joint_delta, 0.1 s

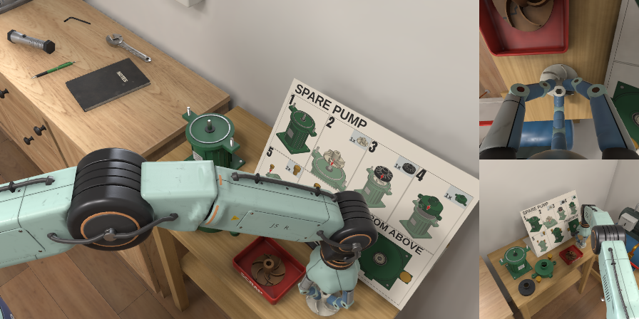R joints 24 64 44 4 64 -4, 600 -286 810, -1 0 -100, 93 -38 -1, 13, tips 0 -14 146, 12 7 145, -13 8 145. Torso joints 257. Camera 274 -511 1625, 34 56 -75, 84 -54 -2

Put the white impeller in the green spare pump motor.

R499487508500505497487t500521488i476486482m524486483
